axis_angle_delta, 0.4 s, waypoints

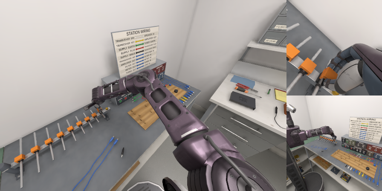R 629 26 964, 0 0 -100, 96 29 0, 18, tips 13 23 104, 20 53 105, 6 54 106, -8 36 47, -18 35 43. Base. Head -28 42. Camera 126 -41 1454, 65 -35 -67, -47 -88 0

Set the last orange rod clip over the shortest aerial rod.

position: 0.0 0.1 -1.5; rotation: -0.30 -0.94 0.16 0.1; gripper: 0.3; thumb: 0.1 1.0 -0.2; index: -0.1 -0.6 -0.1; middle: -0.1 -0.5 -0.2; ring: 0.0 -0.1 0.0; little: 0.0 0.0 0.0
base: 0.0 0.0 0.0
head: 0.1 0.0
